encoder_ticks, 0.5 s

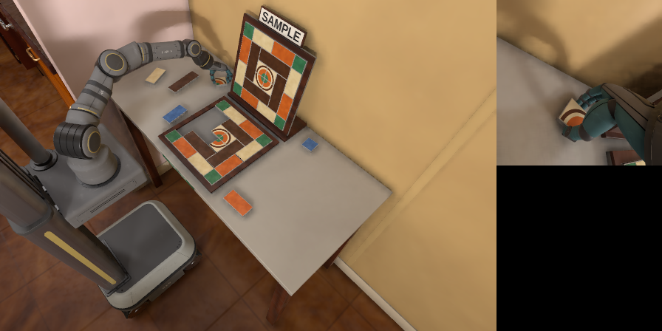R joints -38 69 -50 58 27 39 38, 675 90 14, 0 1 -100, 87 -50 0, 44, tips 13 12 104, 18 68 105, 4 69 105. Torso joints 505. Base. Camera 25 -777 960, 38 40 -83, 73 -68 1
1616,2835,1474,2707,2353,2497,2481,44,13,12,104,18,68,105,4,69,105,505,0,0,2048

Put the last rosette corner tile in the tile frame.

1615,2668,1551,2909,2347,2383,2261,28,13,23,103,18,60,105,4,63,105,505,0,0,2048
